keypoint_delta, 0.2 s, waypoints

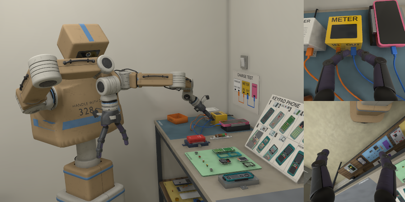R -165 394 1061, 0 100 0, 59 0 81, 126, tips 0 -74 146, 0 74 147. L 355 528 1873, 65 74 16, 21 3 -98, 16, tips 0 14 145, 0 -19 147. Base. Camera 581, -1 21 98, 100 5 0

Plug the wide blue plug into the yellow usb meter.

R499500500501500499501499499i500500500 L490485500502500489498500511t500507500i500498499 B501499500
